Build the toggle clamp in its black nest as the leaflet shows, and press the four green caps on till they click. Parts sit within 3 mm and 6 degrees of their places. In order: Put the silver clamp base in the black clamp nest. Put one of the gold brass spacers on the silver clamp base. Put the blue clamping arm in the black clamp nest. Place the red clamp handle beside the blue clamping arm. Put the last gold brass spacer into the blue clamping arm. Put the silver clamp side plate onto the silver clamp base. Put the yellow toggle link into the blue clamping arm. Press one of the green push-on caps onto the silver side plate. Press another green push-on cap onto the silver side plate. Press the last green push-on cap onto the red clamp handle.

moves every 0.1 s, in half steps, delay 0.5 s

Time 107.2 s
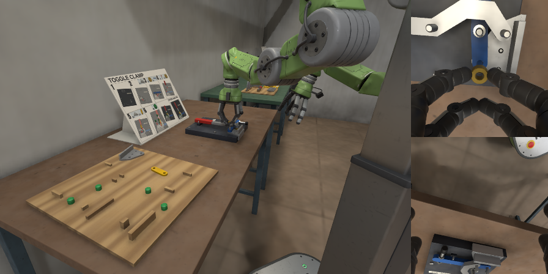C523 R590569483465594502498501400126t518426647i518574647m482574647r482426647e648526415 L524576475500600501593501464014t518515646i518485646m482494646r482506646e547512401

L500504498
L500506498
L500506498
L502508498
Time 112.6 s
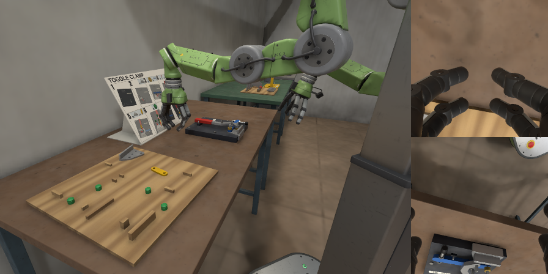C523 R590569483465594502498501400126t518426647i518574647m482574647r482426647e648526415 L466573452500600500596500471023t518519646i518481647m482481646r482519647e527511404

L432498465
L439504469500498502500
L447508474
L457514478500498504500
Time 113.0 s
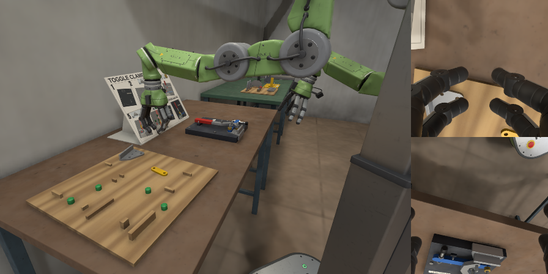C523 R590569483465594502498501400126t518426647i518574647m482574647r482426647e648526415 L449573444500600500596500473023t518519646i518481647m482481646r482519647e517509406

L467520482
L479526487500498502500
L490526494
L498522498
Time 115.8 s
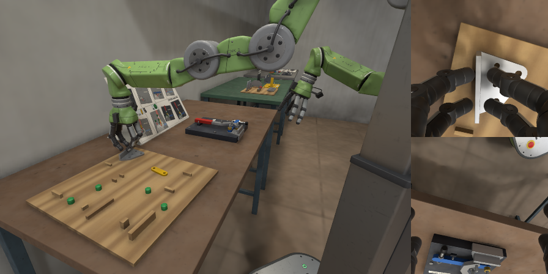C523 R590569483465594502498501400126t518426647i518574647m482574647r482426647e648526414 L426586433499600500597501477011t519515646i518487646m482486646r482513645e498508406

hold
hold
Lt500495500i500504500m500505500r500496500
L502498498
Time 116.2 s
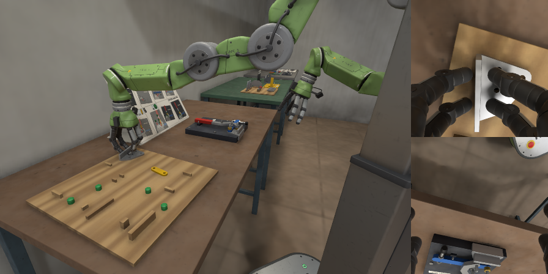C523 R590569483465594502498501400126t518426647i518574647m482574647r482426647e648526414 L426589433499600500597501477015t518516647i518485646m482485647r482515646e498509406

Lt500495500i500504500m500506500r500496500
Lt500495500i500505500m500506500r500496500
Lt500495500m500501499r500496500
Lt500497500i500505500m500500499r500496500
Lt500500499i500500499r500498500
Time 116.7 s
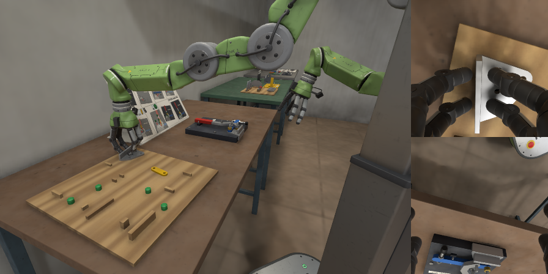C523 R590569483465594502498501400126t518426647i518574647m482574647r482426647e648526414 L426589433499600500597501477014t518515647i518485646m482485647r482515646e497509406

Lt500491496i500513494m500516494r500489495
Lt500482490i500525486m500528486r500477487
Lt500476486i500534479m500535479r500469480
Li500532480m500533480
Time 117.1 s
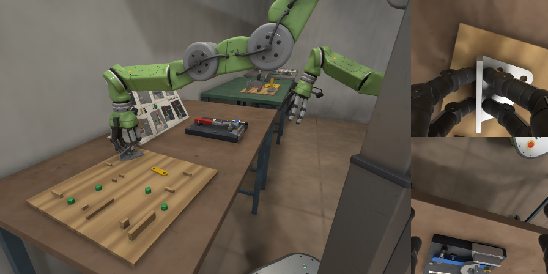C523 R590569483465594502498501400126t518426647i518574647m482574647r482426647e648526414 L426589433499600500597501477003t518509647i518490647m482490647r482510646e497509406

Lm500532480
hold
hold
hold
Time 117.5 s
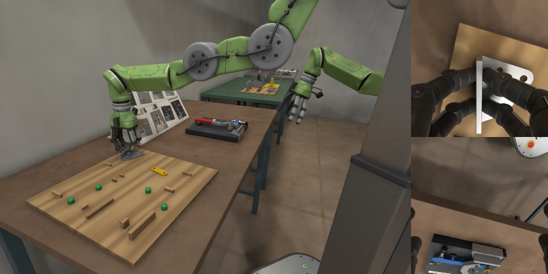C523 R590569483465594502498501400126t518426647i518574647m482574647r482426647e648526414 L426589433499600500597501477000t518507646i518491646m482492646r482508646e497509406

hold
L502494498
L502492498
L502488498
L502486498
L502484500
L502484500
L502482500
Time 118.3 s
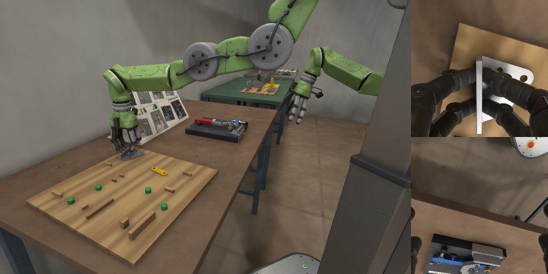C523 R590569483465594502498501400126t518426647i518574647m482574647r482426647e648526414 L426589433499600500597501477000t519507646i518491646m482492646r482508646e497509406

L502482498
L504486498
Lt500478487m500531481
L502494500
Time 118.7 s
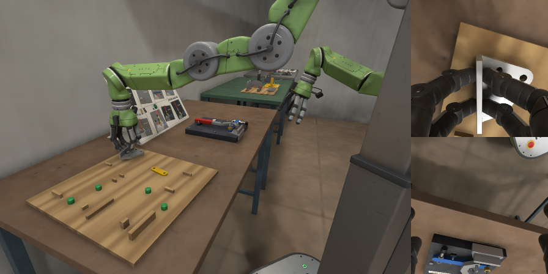C523 R590569483465594502498501400126t518426647i518574647m482574647r482426647e648526414 L426587433499600500597501477000t519507646i518491646m482492646r482508646e498509406

hold
hold
hold
L504490500
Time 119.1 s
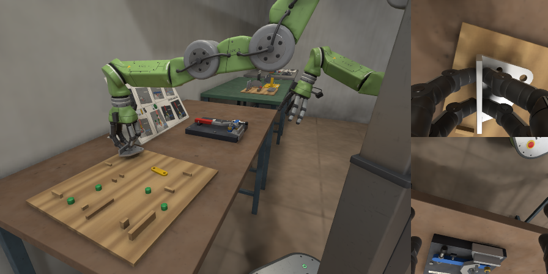C523 R590569483465594502498501400126t518426647i518574647m482574647r482426647e648526414 L426584433499600500597501477000t519507646i518491646m482492646r482508646e498508406

L504484500
L506476500500502500500
L508472500500504500500
L512464505500510500500
L520462509500514500500
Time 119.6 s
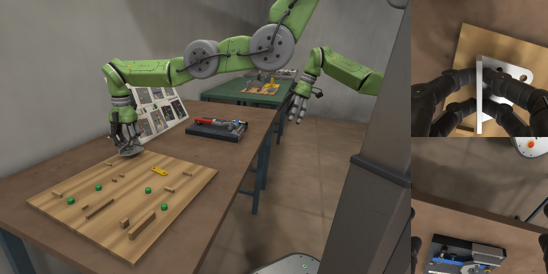C523 R590569483465594502498501400126t518426647i518574647m482574647r482426647e648526414 L426584433499600500597501477000t519507646i518491646m482492646r482508646e498508406

L525464513498518500500
L529468515498522498500
L531472515500526498500
L535476518500530500500
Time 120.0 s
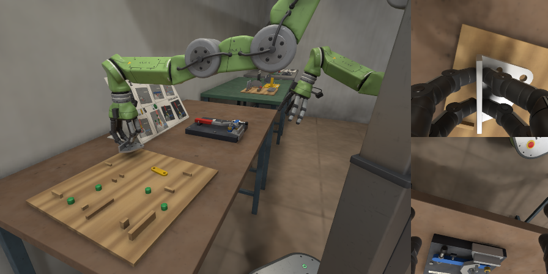C523 R590569483465594502498501400126t518426647i518574647m482574647r482426647e648526414 L426580433499600500597501475000t519507646i518491646m482492646r482508646e499507406

L539482520500534500500
L541484520500534498500
L543490520500536498500m500531482r500469480
L543494522500536500500
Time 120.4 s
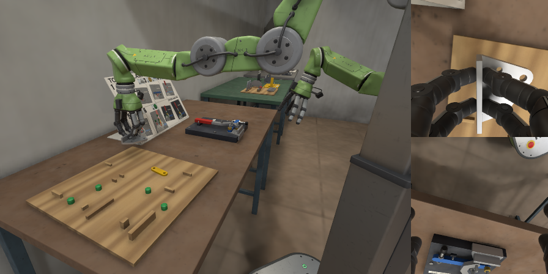C523 R590569483465594502498501400126t518426647i518574647m482574647r482426647e648526414 L431574436499600500593501463000t519507646i518491646m482492646r482508646e503506406

L543498522498536500500
L543498522498536498500
L543498520500536498500
L543498518500536498500
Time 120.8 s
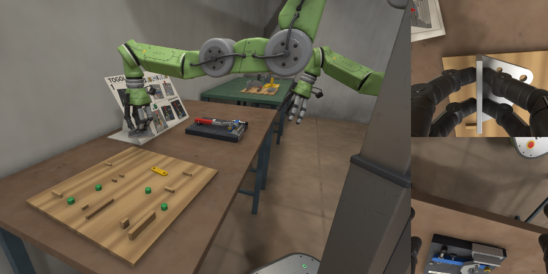C523 R590569483465594502498501400126t518426647i518574647m482574647r482426647e648526415 L438570440499600500582501442000t519507646i518491646m482492646r482508646e509507406

L543498518500536500500
L545496518500534500500
L545496518500534500500
L545496518500536498500
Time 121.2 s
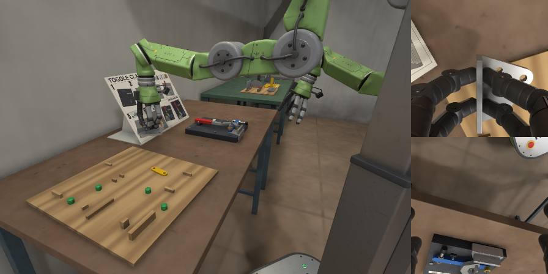C523 R590569483465594502498501400126t518426647i518574647m482574647r482426647e648526415 L447570445499600500564501423000t519507646i518491646m482492646r482508646e515509407

L543496518500536498500
L543496520500536500500
L543496518498536500500
L543498516498536500500
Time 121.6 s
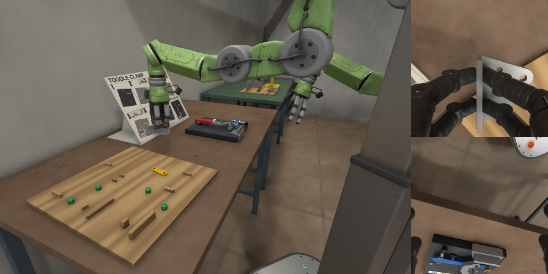C523 R590569483465594502498501400126t518426647i518574647m482574647r482426647e648526415 L456570450499600500542501409000t519507646i518491646m482492646r482508646e521511406

L543498516500536498500
L543498516500536498500
L545498516500536500500
L545498516500536500500
